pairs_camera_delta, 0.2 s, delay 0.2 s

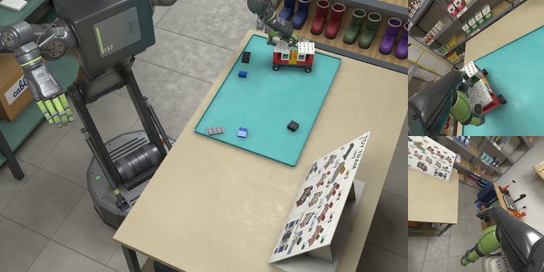R -403 -81 1432, 3 62 78, 58 63 -52, 96, tips 15 -12 123, 21 106 124, 4 106 125, -13 107 122, -28 104 102. L 312 -360 2074, 4 63 78, -99 -9 12, 30, tips 16 -18 106, 16 -80 107, 6 -45 63, -10 -42 56, -22 -42 51. Base. Camera 2323, -3 -62 -78

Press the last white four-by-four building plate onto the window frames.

R: position x=+3 y=-1 z=+0 rotation rx=+0.0 ry=-0.1 rz=+0.1 thumb thumb_x=+0 thumb_y=+0 thumb_z=+0 | L: position x=-1 y=+9 z=+12 rotation rx=+0.1 ry=-0.3 rz=+0.6 grip=-1 thumb thumb_x=+1 thumb_y=+2 thumb_z=+3 index index_x=+0 index_y=+5 index_z=+2 middle middle_x=+0 middle_y=+0 middle_z=+0 ring ring_x=+0 ring_y=+0 ring_z=+0 little little_x=+0 little_y=+0 little_z=+0 | base forward=+0 left=+0 turn_left=+0.0
